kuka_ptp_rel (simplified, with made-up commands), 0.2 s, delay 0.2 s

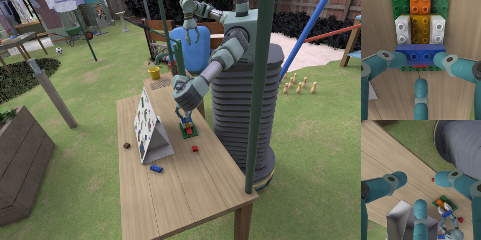R joints 101 44 -72 125 -118 135 82, 365 -190 420, 0 0 -100, -69 72 0, 39, tips 0 -28 146, 24 14 146, -24 14 146. L joints 58 63 -87 131 -147 96 -82, 326 279 107, 0 -1 -100, -54 -84 1, 38, tips 0 26 146, 23 -15 145, -23 -13 147. Torso joints 420. Base. Camera -15 1163 802, 32 -73 -60, -95 -28 -16

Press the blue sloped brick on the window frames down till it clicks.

R: PTP_REL {A1 -0.01, A2 0.03, A3 0.09, A4 0.16, A5 0.04, A6 0.02, A7 0.13}
L: PTP_REL {A1 0.70, A2 0.13, A3 0.19, A4 0.71, A5 0.35, A6 0.82, A7 0.00}
L: GRIP(37.1)
L: SET_thumb({thumb_x 0.0, thumb_y -1.8, thumb_z -0.5})
L: SET_index({index_x -1.1, index_y 0.2, index_z 0.0})
